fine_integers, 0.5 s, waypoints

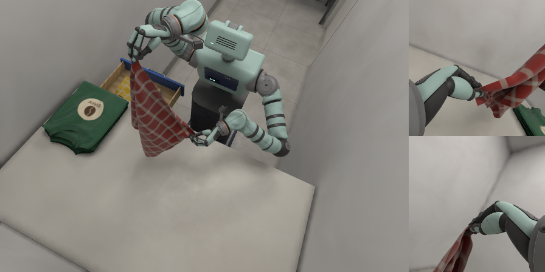R 597 -135 1450, 77 -22 -60, 45 -47 75, 0, tips 12 38 105, 18 41 105, 4 37 104. L 552 30 1065, 26 -91 -32, -96 -28 2, 0, tips 11 -36 105, 18 -39 104, 3 -40 105. Base. Camera 937 171 1898, -44 -11 -89, -42 90 10
59660,-13463,145011,21026,10894,8643,0,1218,3781,10458,1846,4119,10521,380,3721,10424,55173,2988,106528,16858,-12422,11990,0,1149,-3585,10463,1809,-3907,10446,342,-3984,10524,0,0,0

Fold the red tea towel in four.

59781,-12769,141627,20345,12582,8372,35,1838,7510,8034,1439,1618,8979,449,2666,9748,56483,10354,108671,18702,-14964,12709,57,1809,-7263,8085,1373,-1474,8833,446,-2621,9717,-3,4,3
